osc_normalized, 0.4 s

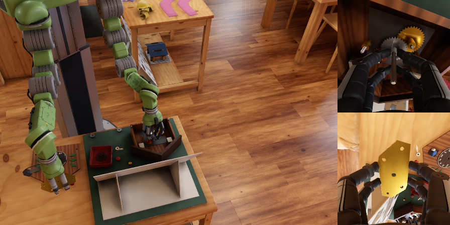R 567 -499 219, 0 0 -100, -97 25 0, 51, tips 19 -33 147, 18 34 146, -18 33 146, -18 -34 146. L 570 14 49, 19 -6 -98, 28 96 0, 9, tips 18 12 147, 18 -13 147, -18 -6 146, -18 6 146. Base. Camera 1287 -717 1277, -45 53 -72, 74 68 3

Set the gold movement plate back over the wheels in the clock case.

[0.002, 0.015, 0.012, 0.000, 0.000, 0.000, 0.43, 0.000, 0.000, 0.000, 0.000, 0.000, 0.000, 0.000, 0.000, 0.000, 0.000, 0.000, 0.000, 0.000, -0.001, 0.025, 0.000, 0.000, 0.000, 0.75, -0.005, 0.030, 0.001, 0.000, -0.028, -0.005, 0.000, -0.036, 0.003, 0.000, 0.036, 0.003, 0.000, 0.000, 0.000]
